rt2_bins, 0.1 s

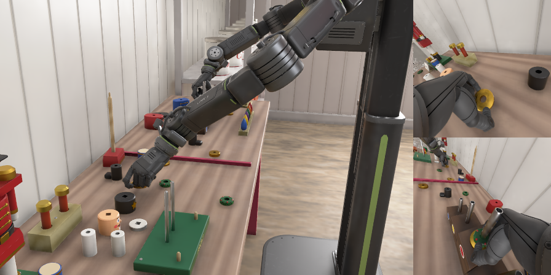R 498 -236 83, -25 27 -93, 77 64 -3, 18, tips 14 18 91, 14 60 92, 5 38 54, -9 36 48, -18 35 44. L 543 409 23, 28 -17 -95, -51 -86 0, 24, tips 13 -14 91, 14 -64 91, 6 -38 54, -9 -35 48, -18 -35 44. Base. Camera 196 1318 507, 17 -92 -34, -98 -19 1

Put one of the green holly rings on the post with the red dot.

0 128 128 128 128 128 128 193 128 128 128 128 128 128 128 128 128 128 128 128 128 128 128 126 112 131 128 128 120 227 128 128 128 128 128 128 128 128 128 128 128 128 128 128 128 128 128 128
